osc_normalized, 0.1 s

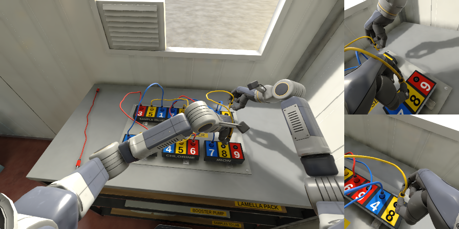R 639 -209 901, -3 42 -91, 98 17 5, 2, tips 17 34 107, 19 57 109, 6 45 63, -10 43 56, -22 42 51. L 461 -176 895, -13 -33 -93, -88 47 -4, 2, tips 19 -33 108, 18 -56 110, 6 -45 63, -10 -42 56, -22 -42 51. Base. Camera 113 6 1387, 68 6 -73, 9 -100 0

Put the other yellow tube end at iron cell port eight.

[0.000, -0.001, -0.039, 0.000, 0.000, 0.000, 1.00, 0.000, 0.000, 0.000, 0.000, 0.000, 0.000, 0.000, 0.000, 0.000, 0.000, 0.000, 0.000, 0.000, 0.000, 0.000, 0.000, 0.002, -0.031, 0.002, 0.004, -0.002, 1.00, 0.000, 0.000, 0.000, 0.000, 0.000, 0.000, 0.000, 0.000, 0.000, 0.000, 0.000, 0.000, 0.000, 0.000, 0.000, 0.000, 0.000, 0.000]
